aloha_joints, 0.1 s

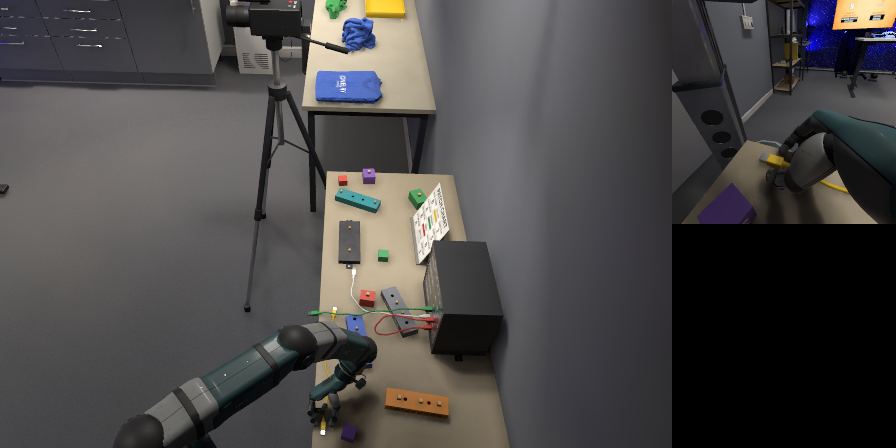R joints 87 88 58 85 -122, 46 -394 15, -53 38 -76, 63 77 -5, 15, tips 15 26 124, 15 68 125, 7 43 74. Torso joints 836. Base. Camera -407 -60 1423, 54 -43 -73, -61 -79 2
[1.513, 1.540, 1.007, 1.477, -2.136, 0.15, 0.015, 0.026, 0.124, 0.015, 0.068, 0.125, 0.007, 0.043, 0.074, 0.836, 0.000, 0.000, 0.000]

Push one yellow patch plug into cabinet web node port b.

[1.513, 1.540, 1.008, 1.477, -2.136, 0.11, 0.015, 0.030, 0.124, 0.015, 0.064, 0.125, 0.007, 0.043, 0.074, 0.836, 0.000, 0.000, 0.000]
